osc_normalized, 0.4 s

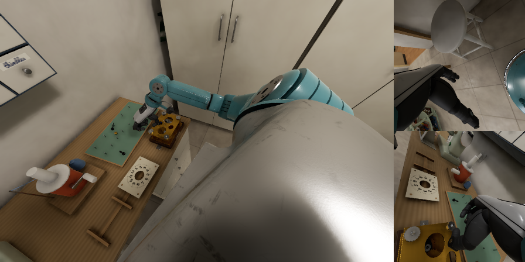R 485 -226 860, 0 0 -100, 53 85 0, 19, tips 16 23 106, 17 70 108, 7 44 74. L 103 306 611, -63 -10 -77, -52 -68 51, 96, tips 15 12 123, 21 -106 124, 4 -106 125. Base. Camera 104 -59 1362, 31 -46 -83, -83 -56 0

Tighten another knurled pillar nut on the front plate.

[0.005, 0.002, -0.025, 0.002, 0.000, 0.022, 0.60, 0.000, 0.000, 0.000, 0.000, 0.000, 0.000, 0.000, 0.000, 0.000, 0.000, 0.000, 0.000, 0.000, 0.000, 0.000, -1.00, 0.000, 0.000, 0.000, 0.000, 0.000, 0.000, 0.000, 0.000, 0.000, 0.000, 0.000, 0.000]
